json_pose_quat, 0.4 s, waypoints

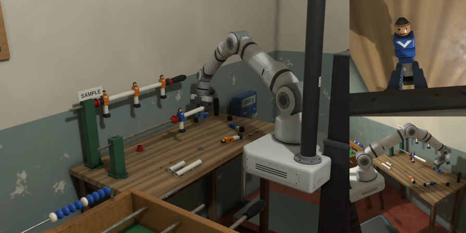R 698 -153 54, -2 25 -97, -99 -14 -2, 17. Base. Camera -644 1293 692, 69 -65 -30, -70 -71 -5
{"arm": {"position": [0.698, -0.153, 0.054], "rotation": [0.091, -0.750, 0.649, 0.090], "gripper": 0.017}, "base": [0.000, 0.000, 0.000]}

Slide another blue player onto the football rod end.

{"arm": {"position": [0.656, -0.151, 0.086], "rotation": [0.023, -0.858, 0.512, -0.043], "gripper": 0.011}}
